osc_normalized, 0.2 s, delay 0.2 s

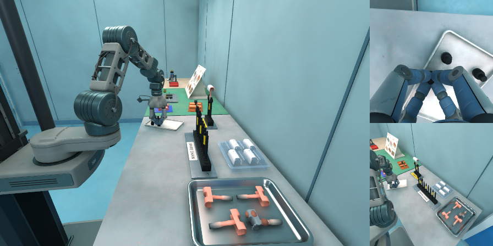R 409 357 37, 0 0 -100, 71 71 0, 6, tips 0 -13 156, 11 0 157, 0 12 157, -13 0 157. Base. Camera 446 -592 435, 11 91 -40, 99 -12 0

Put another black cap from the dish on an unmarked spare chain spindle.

[0.000, -0.002, 0.099, 0.000, 0.000, 0.000, 1.00, 0.000, 0.000, 0.000, 0.000, 0.000, 0.000, 0.000, 0.000, 0.000, 0.000, 0.000, 0.000, 0.000, 0.000, 0.000]
